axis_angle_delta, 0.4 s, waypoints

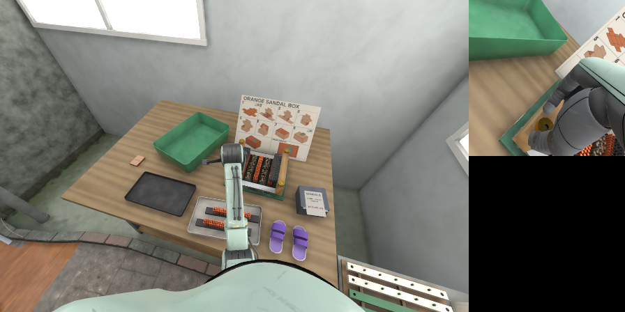R 572 317 120, 0 0 -100, 89 46 0, 21, tips 22 28 149, 20 83 150, 8 53 89, -13 48 79. Base. Head 28 48. Camera 99 37 811, 59 31 -74, 47 -88 0

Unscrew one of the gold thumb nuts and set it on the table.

position: -0.5 -0.8 0.0; rotation: -0.46 0.77 0.45 0.3; gripper: 1.9; thumb: -0.3 0.2 0.0; index: 0.0 -0.1 0.0; middle: 0.0 0.0 0.0; ring: 0.0 0.0 0.0
base: 0.0 0.0 0.0
